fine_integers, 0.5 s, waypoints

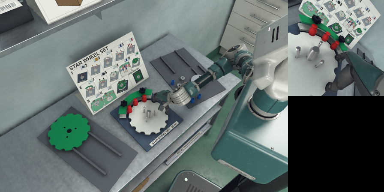R 419 -203 806, 0 -1 -100, 93 -36 0, 87, tips 15 -4 124, 24 98 125, 6 97 125, -10 41 63, -22 40 57. Base. Camera 147 420 1812, 31 -51 -80, -85 -53 1
41863,-20334,80581,25853,17715,-146,8664,1538,-413,12434,2371,9780,12506,612,9721,12500,-971,4078,6292,-2212,4045,5695,0,0,0

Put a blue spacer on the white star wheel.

40027,-22329,82965,25136,18747,-139,4909,1453,1500,12447,2368,7571,12511,608,7694,12502,-974,4012,6603,-2110,3950,5944,2,5,4
